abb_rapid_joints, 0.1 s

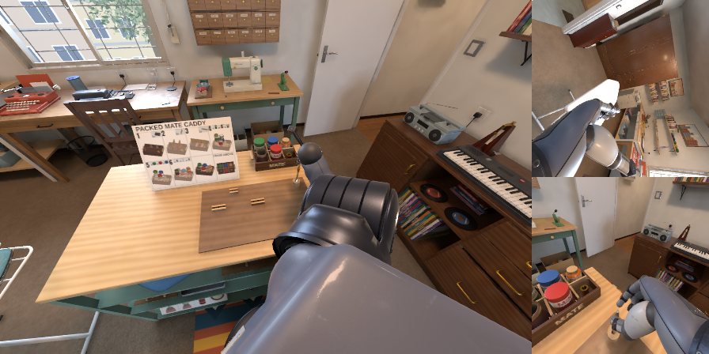R joints -19 19 51 127 0 -89 81, 278 -617 165, 46 -16 -87, -33 -94 0, 7, tips 16 31 123, 16 64 125, 6 44 73, -10 40 65, -21 40 59. L joints 47 39 -7 132 8 -97 148, 555 337 573, 96 -23 17, -28 -86 42, 96, tips 15 12 123, 21 -106 124, 4 -106 125, -13 -107 122, -28 -104 102. Torso joints 780. Base. Head -57 47. Camera 94 -66 675, 37 -56 -74, -83 -55 0
T_ROB_R: MoveAbsJ [-19.4,18.7,50.6,126.7,0.2,-89.0,81.4], vmax, fine, tool0;
T_ROB_R: g_MoveTo 7.5;
T_ROB_R: Set_thumb [15.6,31.3,123.4];
T_ROB_R: Set_index [15.9,64.0,124.5];
T_ROB_R: Set_middle [6.2,43.5,73.0];
T_ROB_R: Set_ring [-9.9,40.2,65.1];
T_ROB_R: Set_little [-21.2,39.5,58.7];
T_ROB_L: MoveAbsJ [47.4,39.0,-7.5,132.3,8.5,-96.8,147.9], vmax, fine, tool0;
T_ROB_L: g_MoveTo 96.0;
T_ROB_L: Set_thumb [15.0,12.0,123.1];
T_ROB_L: Set_index [21.1,-105.7,124.2];
T_ROB_L: Set_middle [4.0,-106.2,125.3];
T_ROB_L: Set_ring [-12.6,-106.9,121.5];
T_ROB_L: Set_little [-28.2,-104.4,102.2];
Set_torso [780.4];
Set_base [0.0,0.0,0.0];
Set_head [-56.6,47.4];

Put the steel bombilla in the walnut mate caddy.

T_ROB_R: MoveAbsJ [-19.9,17.8,50.3,126.1,-0.2,-87.6,81.6], vmax, fine, tool0;
T_ROB_R: g_MoveTo 13.8;
T_ROB_R: Set_thumb [15.0,26.1,123.6];
T_ROB_R: Set_index [15.3,67.3,125.6];
T_ROB_R: Set_middle [6.3,43.6,74.8];
T_ROB_R: Set_ring [-9.8,40.2,66.8];
T_ROB_R: Set_little [-21.4,39.4,58.6];
T_ROB_L: MoveAbsJ [47.4,39.1,-7.4,132.3,8.6,-96.8,147.9], vmax, fine, tool0;
Set_base [-0.1,-0.1,0.0];
